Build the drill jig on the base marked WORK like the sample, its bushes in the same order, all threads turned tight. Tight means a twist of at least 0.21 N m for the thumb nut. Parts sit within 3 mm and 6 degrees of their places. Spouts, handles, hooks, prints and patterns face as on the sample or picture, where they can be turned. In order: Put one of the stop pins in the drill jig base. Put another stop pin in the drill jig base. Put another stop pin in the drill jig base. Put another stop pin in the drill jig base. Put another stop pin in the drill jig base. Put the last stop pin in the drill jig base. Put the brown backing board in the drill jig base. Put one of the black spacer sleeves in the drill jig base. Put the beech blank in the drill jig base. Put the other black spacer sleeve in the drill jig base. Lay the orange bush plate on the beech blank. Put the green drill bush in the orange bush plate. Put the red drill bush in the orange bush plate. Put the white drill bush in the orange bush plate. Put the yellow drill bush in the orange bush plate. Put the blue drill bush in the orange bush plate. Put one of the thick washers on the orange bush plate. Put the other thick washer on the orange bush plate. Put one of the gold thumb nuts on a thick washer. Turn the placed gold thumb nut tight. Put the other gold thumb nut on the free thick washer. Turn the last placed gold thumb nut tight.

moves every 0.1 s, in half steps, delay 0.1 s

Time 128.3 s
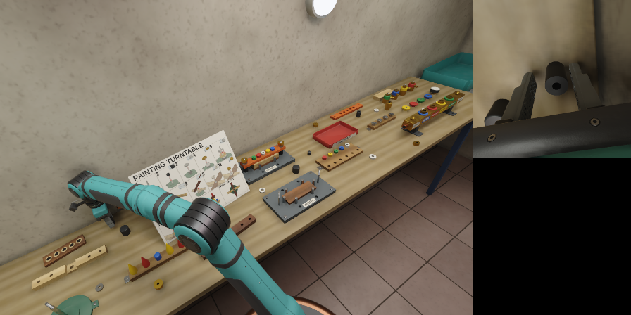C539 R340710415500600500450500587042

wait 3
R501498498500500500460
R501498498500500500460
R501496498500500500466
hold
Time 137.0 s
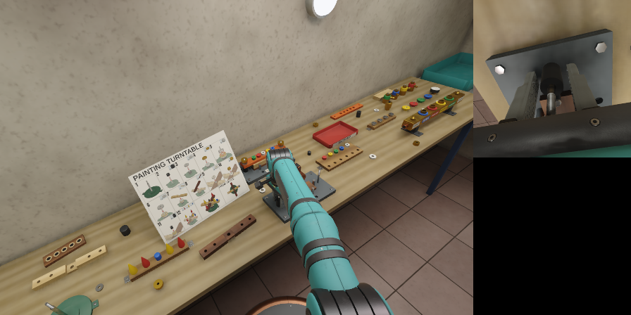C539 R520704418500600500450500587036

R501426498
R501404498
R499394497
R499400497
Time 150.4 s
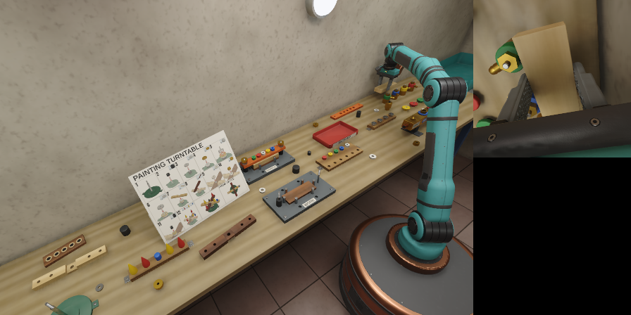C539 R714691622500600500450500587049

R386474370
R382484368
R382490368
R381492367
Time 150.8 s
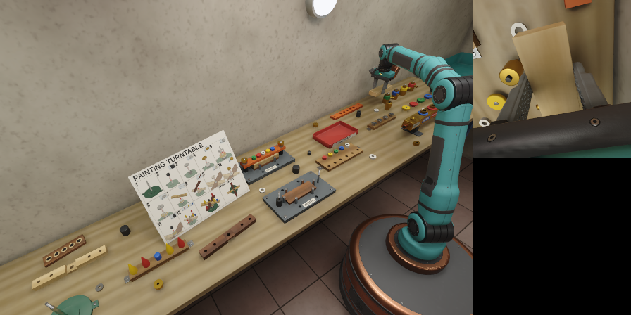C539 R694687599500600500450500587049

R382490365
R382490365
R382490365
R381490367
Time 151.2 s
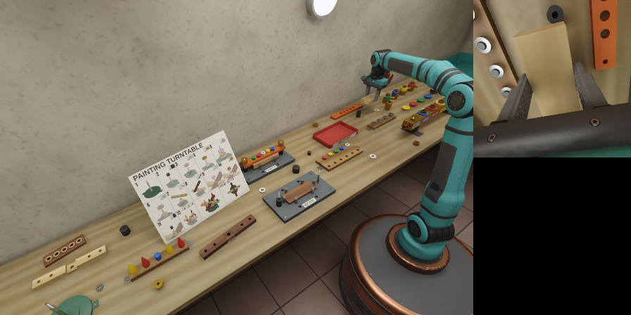C539 R670686573501600500450500587049

R381490367
R381490367
R381490367
R382490365
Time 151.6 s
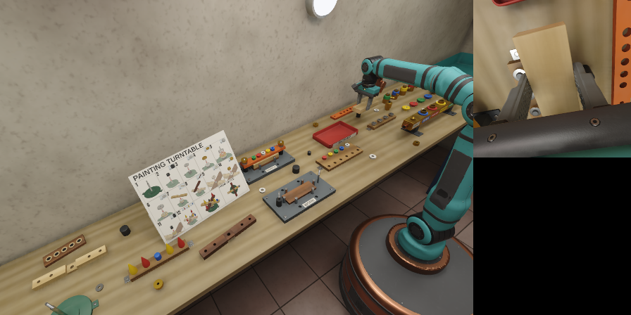C539 R649685550501600500450500587049

R382490365
R382490365
R381490367
R379490366
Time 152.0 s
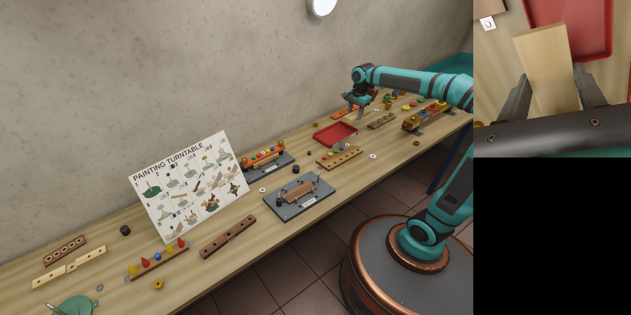C539 R630684529501600501450500587049

R379490366
R379490366
R381490367
R378492367
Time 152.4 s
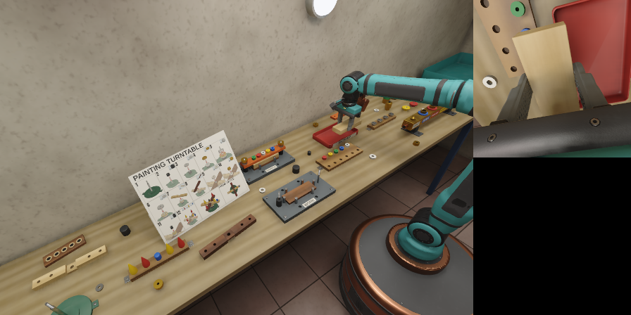C539 R609683506501600501450500587049

R379492366
R379490366
R379490366
R379490366
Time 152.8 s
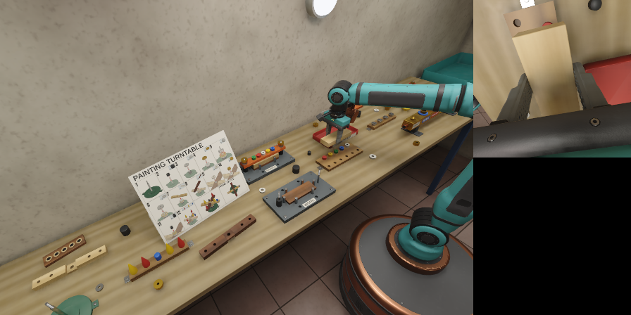C539 R588682483501600501450500587049

R377490365
R379490366
R379490366
R379492366
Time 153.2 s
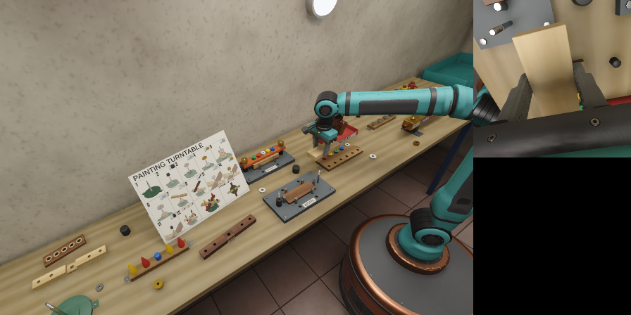C539 R567680459501600501450500587049

R379498366
R383508370
R396528385
R413546406
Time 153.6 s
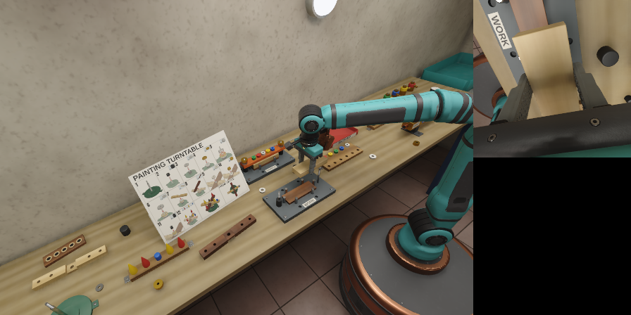C539 R545683435501600501450500587049

R442562437
R467564465
R487554486
R496538495
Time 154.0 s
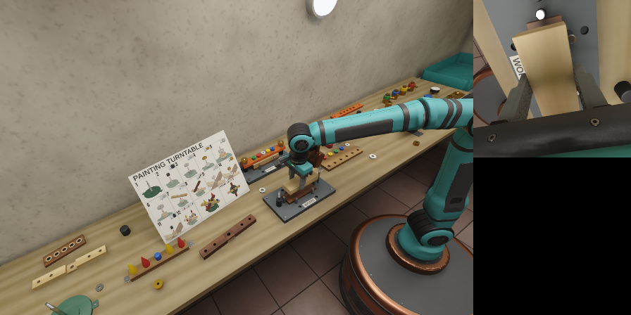C539 R539693429500600500450500587049

hold
hold
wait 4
R502500501
hold
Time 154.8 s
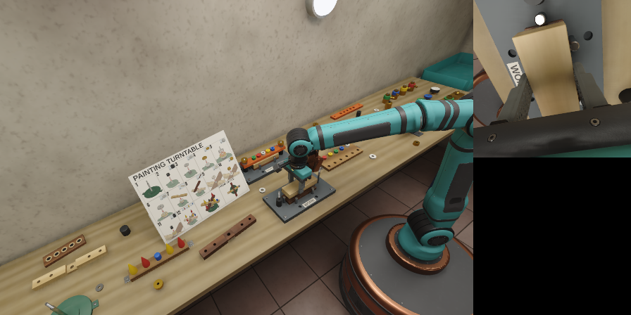C539 R539695429500600500450500587049

hold
hold
R503504499
R503510499
R503522499
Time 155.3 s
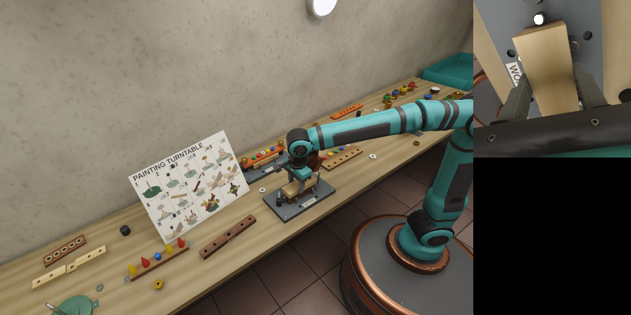C539 R539696429500600500450500587049

R501526498
R501528498
R503522499
R503514499
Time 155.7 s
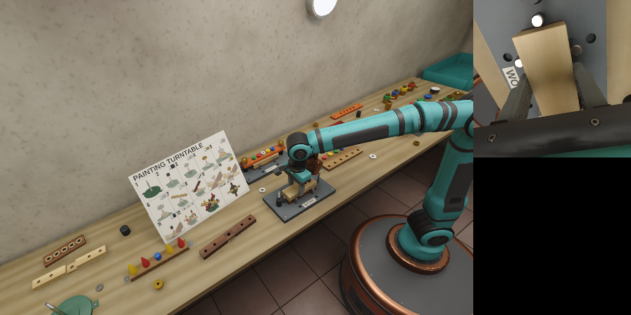C539 R539701429500600500450500587049

hold
hold
R500500500500500500511
hold
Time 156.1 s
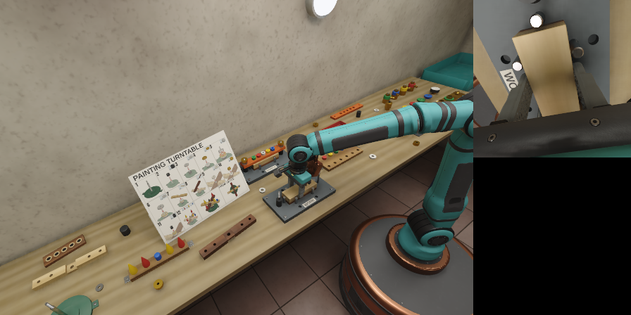C539 R539702429500600500450500587053

hold
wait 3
R501496498
R501486498
R503472499
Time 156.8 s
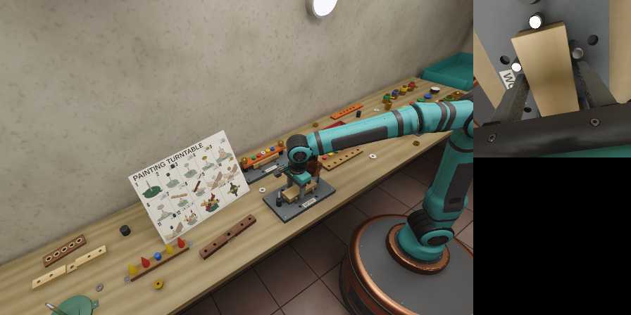C539 R539702429500600500450500587060

R509446505
R516426516
R538418543
R560428569
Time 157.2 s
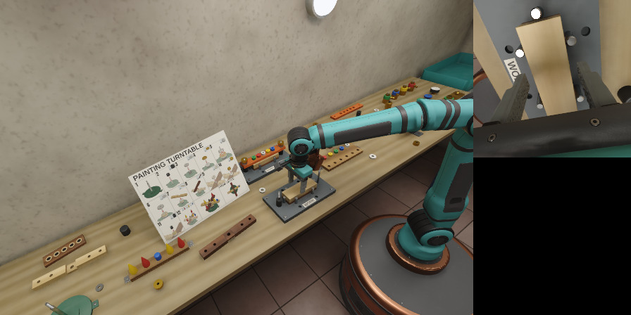C539 R542691432500600500450500587060

R578450589
R585468597
R587484601
R588492604
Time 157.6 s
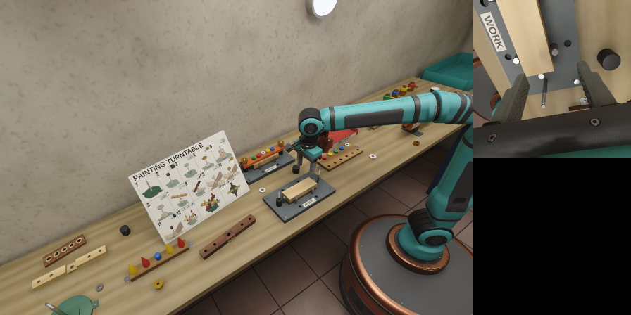C539 R556684448500600499450501587060

R590496605
R590496605
R590496605
R588496604
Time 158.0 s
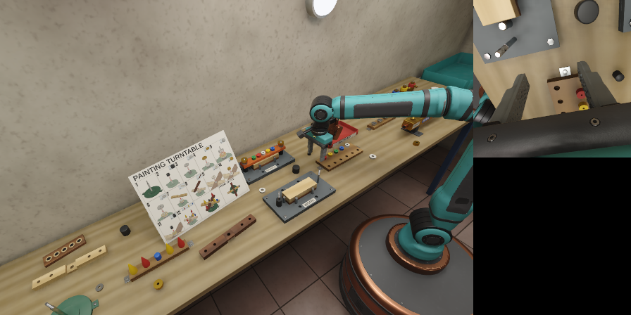C539 R571684467500600499450501587060

R588498604
R588496604
R590498605
R590496605503500499500
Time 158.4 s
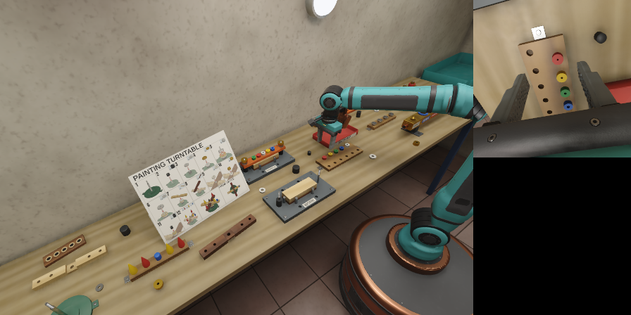C539 R586683486500600499450501587060

R590496605
R589496602
R588496604
R590496605
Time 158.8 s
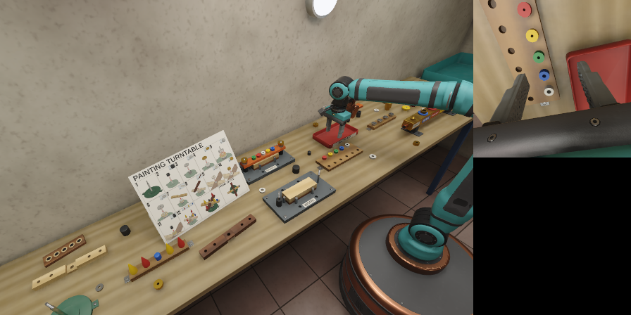C539 R602683504499600499450500587060

R590496605
R590498605
R588498604
R590496605
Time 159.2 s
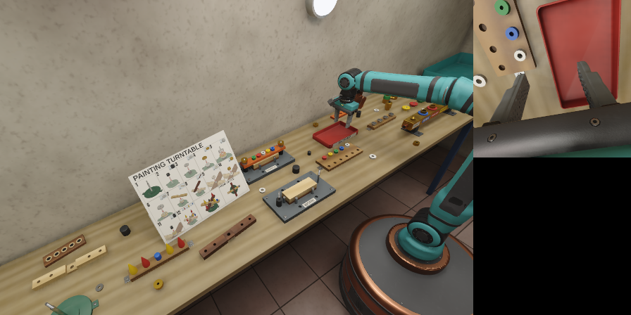C539 R617682523499600499450500587060

R590496605
R591496603
R588496604
R588496604
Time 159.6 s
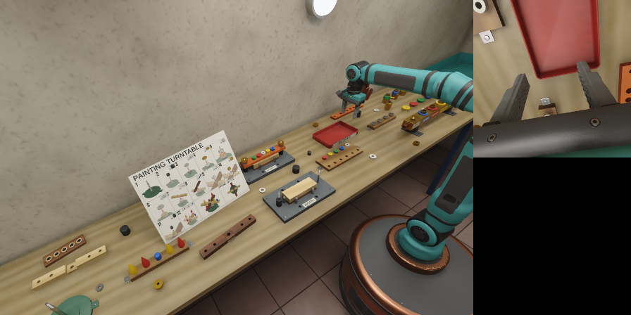C539 R633682541499600499450500587060

R590496605
R590498605
R590502605
R588508604
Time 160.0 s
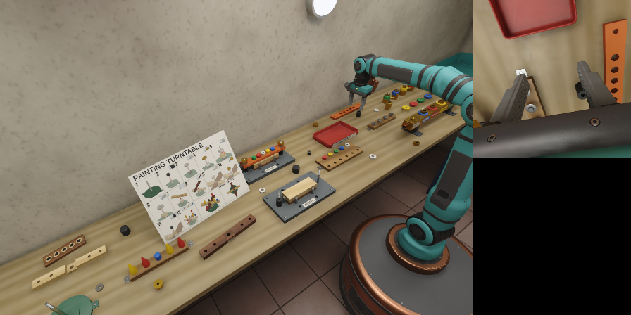C539 R648681560499600500450500587060

R584522599
R575536590
R555552564
R534560541
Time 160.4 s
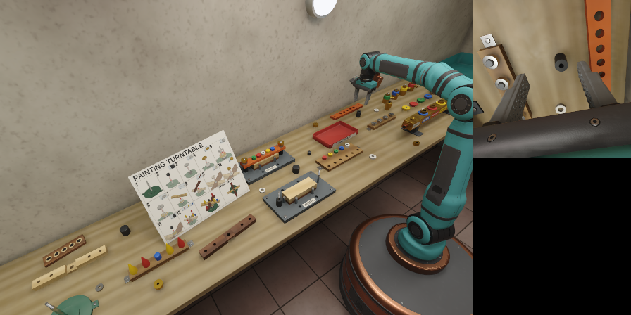C539 R662687576499600500450500587060

R516552516
R506538506
hold
R501506498
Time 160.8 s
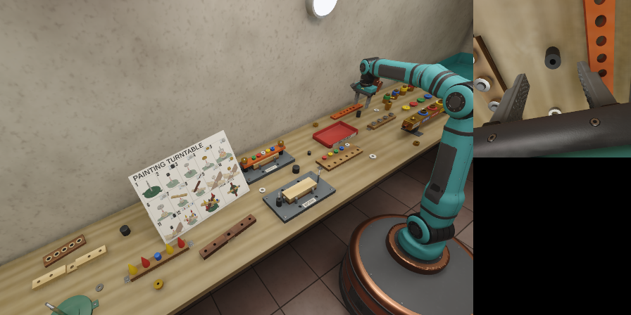C539 R664695578500600500450500587060

hold
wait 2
R499498497500500500480
hold
hold
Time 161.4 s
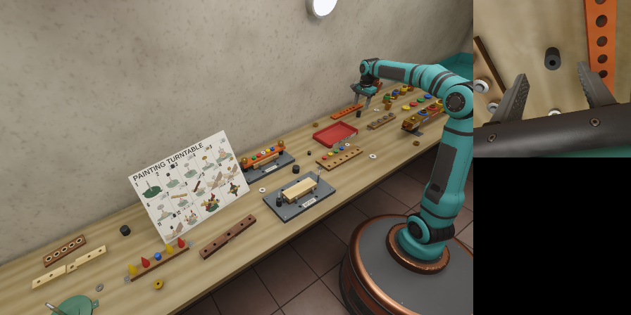C539 R664695578500600500450500587042

hold
R501498498
R501506498
R501516498
R501536498
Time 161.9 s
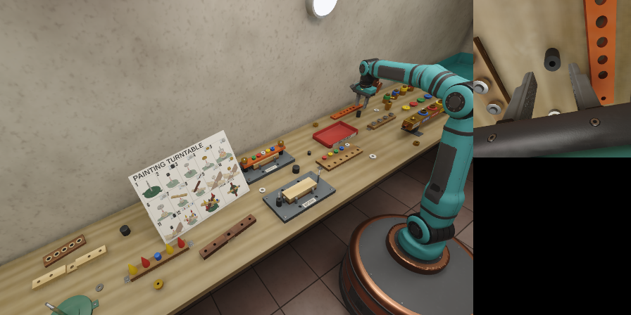C539 R663697578500600500450500587040

R501550498
R501556498
R501552498
R501536498
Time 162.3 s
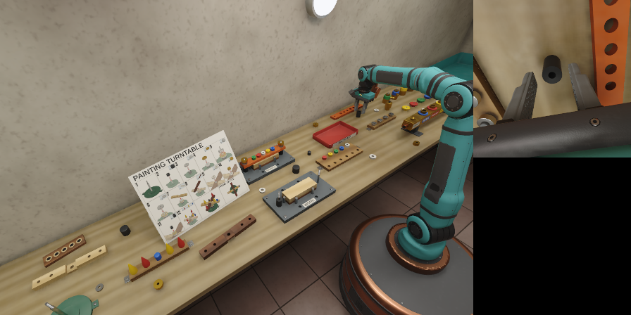C539 R663706579500600500450500587040

R499524497
hold
R501502498
hold
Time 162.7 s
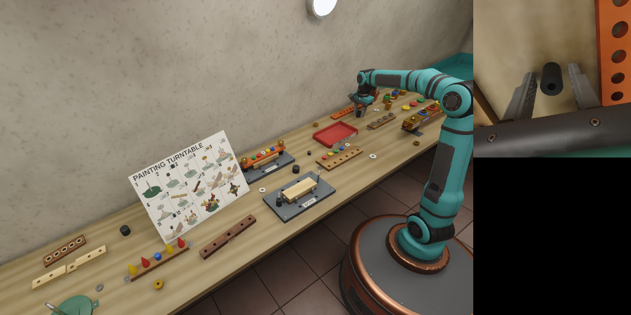C539 R663710578500600500450500587040

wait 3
R500496496
hold
hold
R499496497500500500460
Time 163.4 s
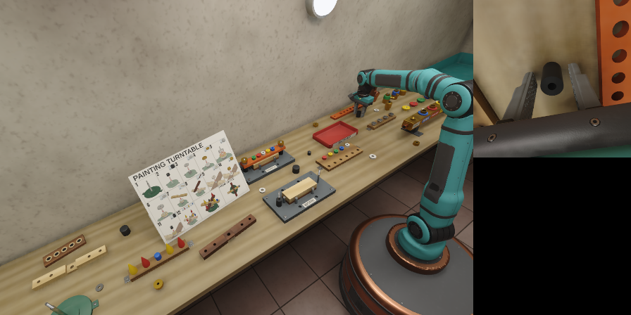C539 R663710578500600500450500587040

hold
hold
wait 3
R502492497
R502482497
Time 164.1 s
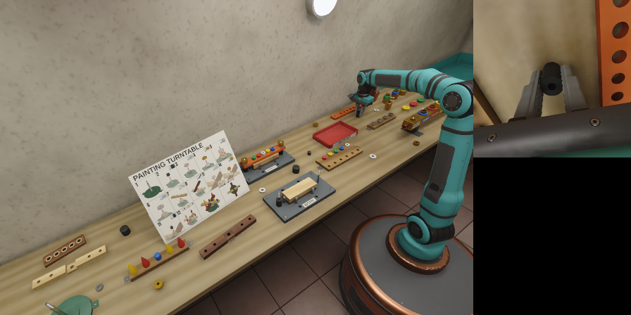C539 R663710578500600500450500587023

R502460497
R501434498
R494412487
R480402467
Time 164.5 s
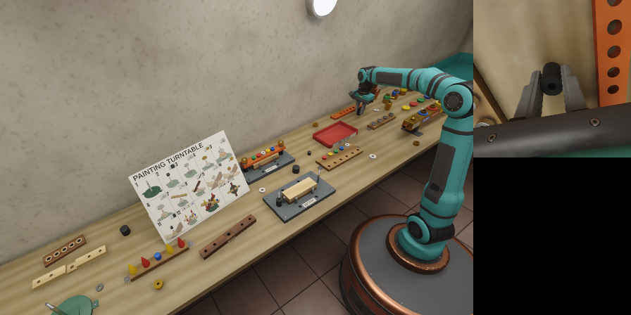C539 R663702578500600500450500587023

R459412439
R440432415
R430456397
R424470392
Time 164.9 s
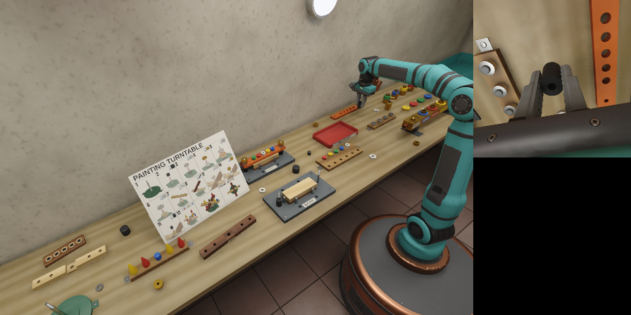C539 R656688568500600500450500587023

R422480388
R421482388
R423484386
R422482386
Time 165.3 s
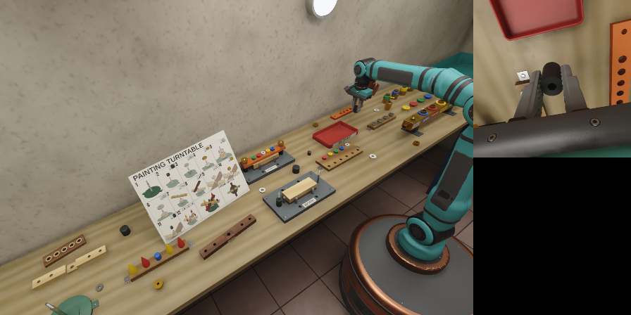C539 R642685548500600500450500587023

R422484388
R422484388
R422484388
R421484388
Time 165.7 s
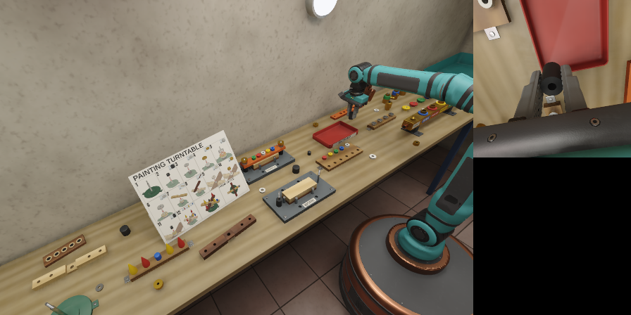C539 R628682529501600500450500587023

R422484388
R422484388
R420484387
R420484387
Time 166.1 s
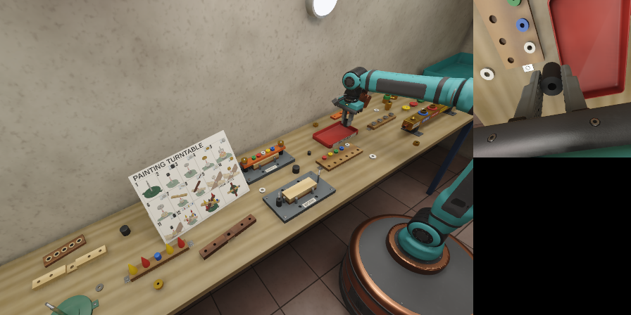C539 R614679509501600500450500587023

R420482387
R422484388
R422484388
R420484387
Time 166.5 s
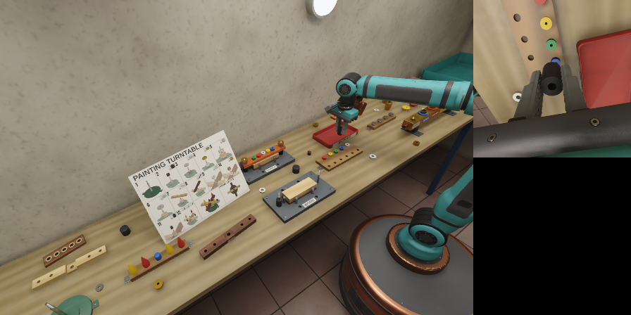C539 R600677490501600501450500587023

R420484387
R420484387
R420486387
R420488387
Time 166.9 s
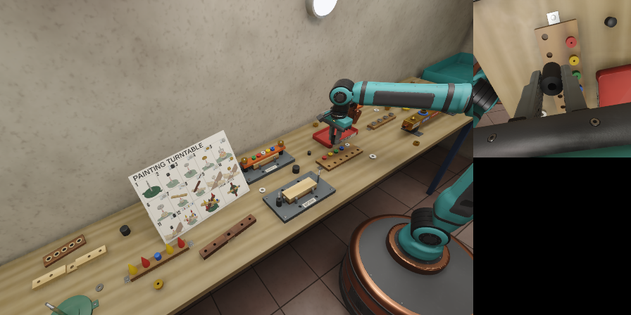C539 R586674470500600501450500587023

R420496390
R423506393
R435524409
R453542434
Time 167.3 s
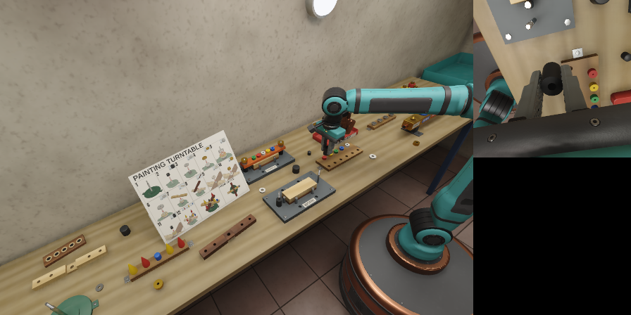C539 R572674452500600501450500587023

R472548461
R488540481
R497526494
R501512498
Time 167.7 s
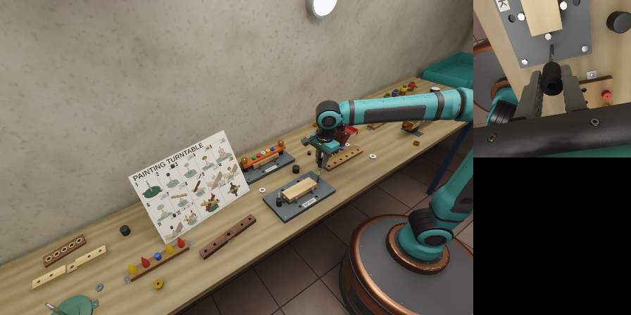C539 R567682445500600500450500587023

hold
hold
hold
R499504497
R499510497
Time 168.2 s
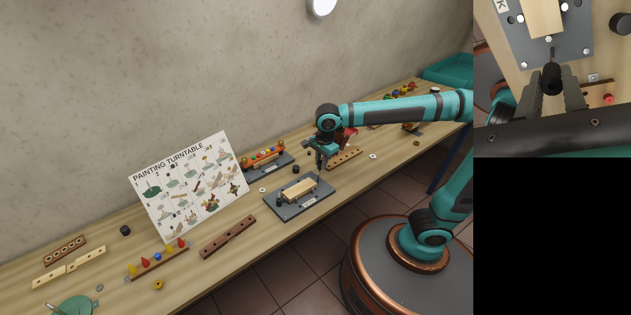C539 R567683445500600500450500587023

R499518497
R501524498
R501538498
R501550498
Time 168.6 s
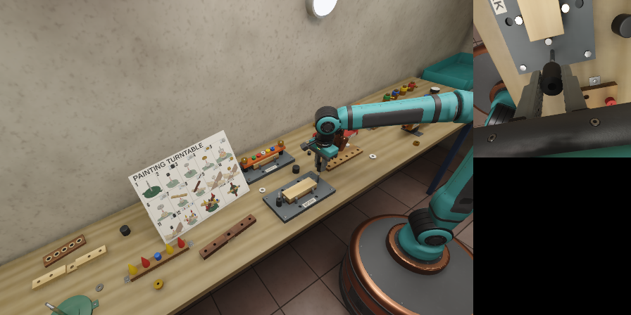C539 R567687445500600500450500587023

R501562498
R501564498
R501562498
R501554498
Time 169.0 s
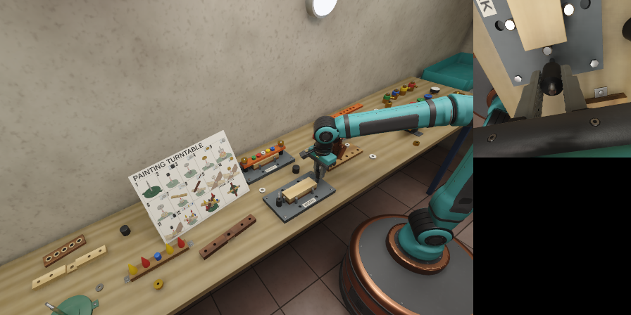C539 R567699445500600500450500587023

R501540498
R501526498
hold
R501504498
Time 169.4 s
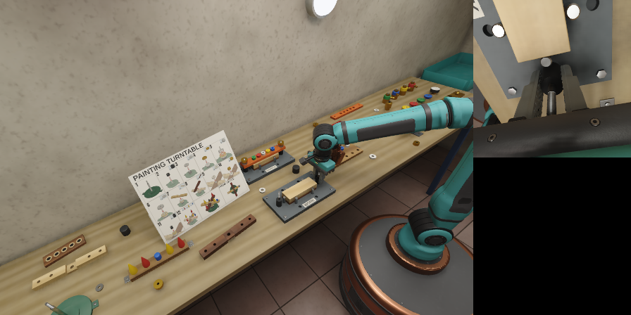C539 R567705445500600500450500587023

hold
hold
R501502498500500500533
hold
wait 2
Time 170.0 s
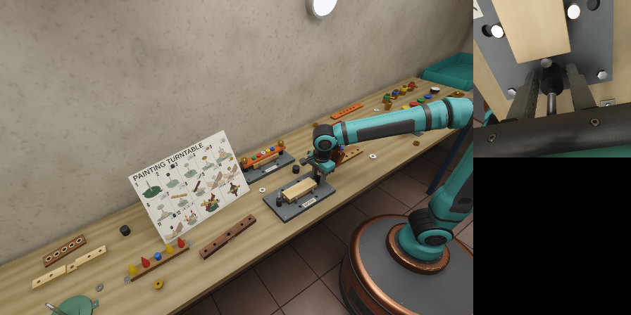C539 R567705445500600500450500587055

hold
hold
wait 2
R501490498
R501480498
